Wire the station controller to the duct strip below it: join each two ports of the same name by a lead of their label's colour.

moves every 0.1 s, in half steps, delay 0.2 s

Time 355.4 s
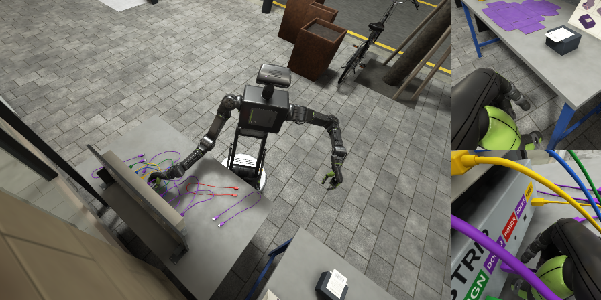C556 R408814386452566442423500563012t515528624i515566626m507544572r490541564l478539559e495794461 L678784383450580467446500584018t515476624i515430625m507457574r490459566l479461559e707761494

R571466555505488495500i500498500e531540560
R552458575509484493500e515534570
R521458590511480493500
R492458598512478492500
R469464598512478492500
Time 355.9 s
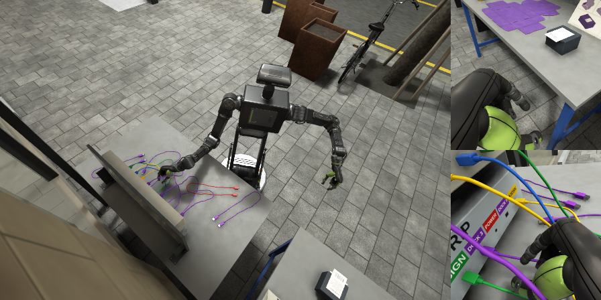C556 R424807400460570441417500556008t515531624i515564626m507544574r490540566l478539559e501803477 L678784383450580467446500584018t515476624i515430625m507457574r490459566l479461559e707761493

R452470596513478494500
R442478591511480495500e445486573
R434486584509482495500
R429498580508486498500
R425516573
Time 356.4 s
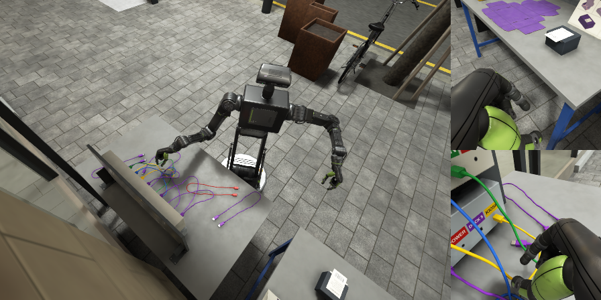C556 R416800423474577442409500541008t515531624i515563626m507544574r490540566l478539559e492802493 L678784383450580467446500584018t515476624i515430625m507457574r490459566l479461559e707761493

R428534561502500499500
R434556545
R447568525
R468566505e501500504
R486552494
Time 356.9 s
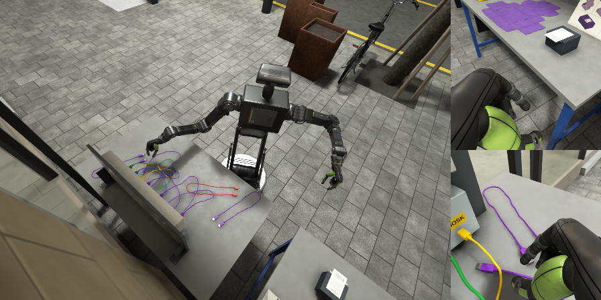C556 R396808441479580444406500535008t515531624i515563626m507544574r490540566l478539559e485799504 L678784383450580467446500584018t515476624i515430625m507457574r490459566l479461559e707761493

R496526495
hold
R499498498
hold
hold
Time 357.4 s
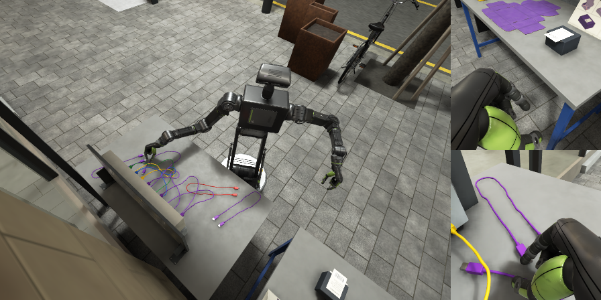C556 R393817441479580444406500535008t515531624i515563626m507544574r490540566l478539559e486799504 L678784383450580467446500584018t515476624i515430625m507457574r490459566l479461559e707761493

hold
hold
hold
R501500498
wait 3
R493518491
